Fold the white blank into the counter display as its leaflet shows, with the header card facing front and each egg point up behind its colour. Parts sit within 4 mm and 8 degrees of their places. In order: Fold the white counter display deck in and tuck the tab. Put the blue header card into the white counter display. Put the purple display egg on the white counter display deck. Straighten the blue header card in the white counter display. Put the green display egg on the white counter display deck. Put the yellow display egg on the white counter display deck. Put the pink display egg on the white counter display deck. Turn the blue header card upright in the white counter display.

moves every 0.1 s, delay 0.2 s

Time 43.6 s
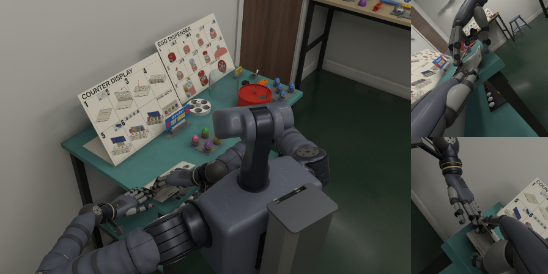C538 R475768499475596512408472527064t515535623i522620617m505609625r491534565l480534560e569727543 L444786489521594526441533426030t555396574i526357597m504346601r482355597l460377585e406730385

R496501514496491493500 Li499509510
R496500513495493493500t500501500i501499501 Li500509509r501509510
R496499513495493493500t499503499m497506499 Li500510510
R495499513496493493500t497504499m497505499 Lr501509509
R495499513497493493500t497503499m497505499 Li500509509
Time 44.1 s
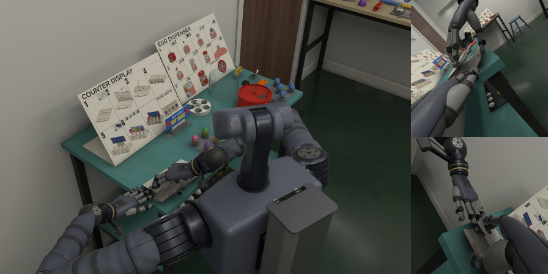C538 R475767503480598503403480512066t517534624i522621617m505610624r491534565l480534560e574719545 L444786489521594526441534427030t555396574i526356597m504346601r482355597l460377585e406730385

R495499513497493493500t497503499 Lr501508508
R495499513497493492500t497502499 Li500508508r500509509
R495498513497492492500m497505499e493477502 Li499509508
R494498514497491493500e492478501
R494498514498491494500e494483501 Li499509509
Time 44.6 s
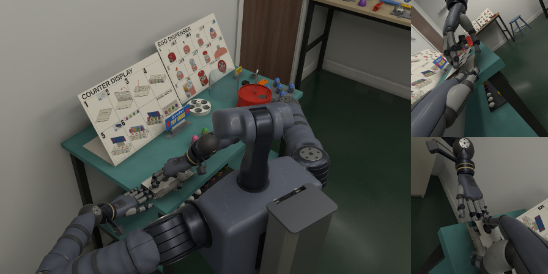C538 R475766507493600495400493496064t517536623i523620618m504612624r491534565l480534560e573707547 L444786489521594526441534427030t555396574i527356597m504346601r482355597l460377585e406730385

R494499512499493496500e494490500 Li500510509
Re497495500 Li500510510
Lr501509509
R497501505500500499500 Li499510510m500528522
hold
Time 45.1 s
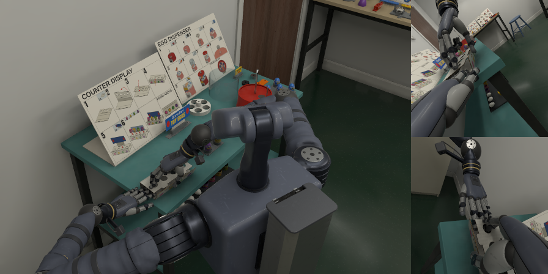C538 R474765509499600492401497486064t517537623i523620618m503613624r491534565l480534560e571702547 L444786489521594526441534427030t555396574i527357597m504346601r482355597l460377585e406730385

R496501505
hold
R496500505 Lr500509509
R496498505
R495498507500499499500
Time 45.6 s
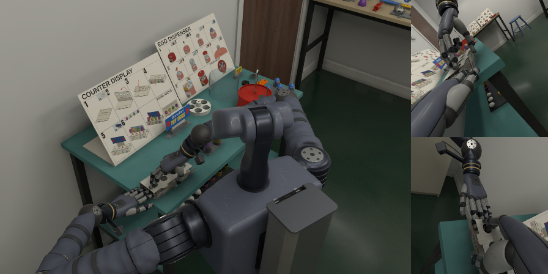C538 R474765509499600492401498486064t517537623i523620618m503613624r491534565l480534560e571702547 L444786489521594526441534426030t555396574i527357597m504346601r483355597l460377585e406730385

R494499508499497500500 Li499510511
R494500508499497500500
R495500508500498499500
R496500508501495499500 Li499509509
R497501508502493499500
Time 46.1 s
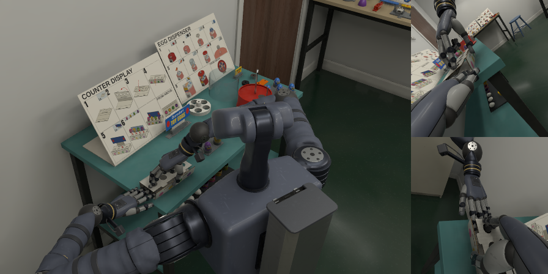C538 R473764511499600491402498481064t517537623i523620617m503612624r491534565l480534560e571702547 L444786489521594526441534427030t555396574i527356597m504346601r482355597l460377585e406730385

R498501507503493499500
R498501505505495499500
R497500504507496500500
R498500504507495500500t498498501m503501500
R498501504507495500500t496498501m503502500
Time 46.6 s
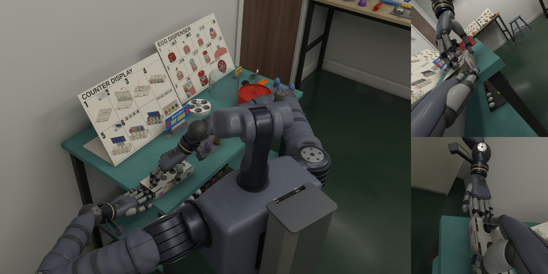C538 R474765512501600499405500470064t518538623i522621617m502612624r491534565l480534560e570701547 L444786489521594526441534427030t555396574i527356597m504346601r482355597l460377585e406730385

R498500503508496500500t495497501m503503500
R498501503507496500500m502504499
R498501504504496500500t495496500m501504499
R499501506498496499500m499504498
R498501507492496498500e503503501
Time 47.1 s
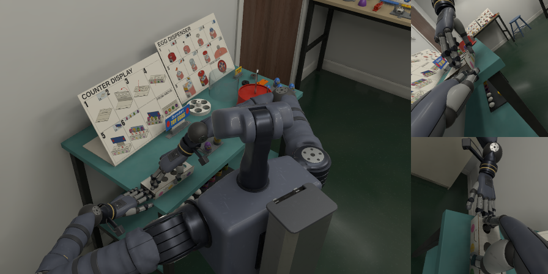C538 R474764512499600510407503463066t517536624i522621617m506613625r491534565l480534560e569700547 L444786489521594526441534427030t555396574i527356597m504346601r482355597l460377585e406730385

R497501505490501499500t499503499m498498500e504504501
R497501503491507500500t498506499m497495502e504502500 Li500509509
R496500502492510500500t498508498
R496500500493510500500t499508498
R496500501495506499500m499500500 Li499510509
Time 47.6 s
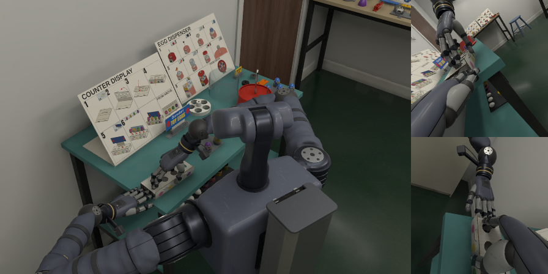C538 R475764512500600495405498468063t516537623i523618618m504612625r491534565l480534560e571701547 L444786489521594526441534427030t555396574i527356597m504346601r482355597l460377585e406730385

Rt500503499m499502499
R496501503500501500500t499498500m499504498
Rt499495501
Rt499496500m498505498 Li499511510m500527522
R497499503t499495501
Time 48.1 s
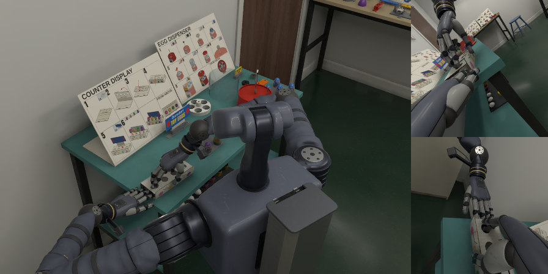C538 R475764511500600491404497473061t516539622i523618619m504611625r491534565l480534560e572702547 L444786489521594526441534427030t555396574i527357597m504346601r482355597l460377585e406730385

R497491503t500499500
R497484503500501500500
R497489502m498502500 Li499511511
Rt500502500m501499501 Lm500528522
R498501501t500501500m502498501
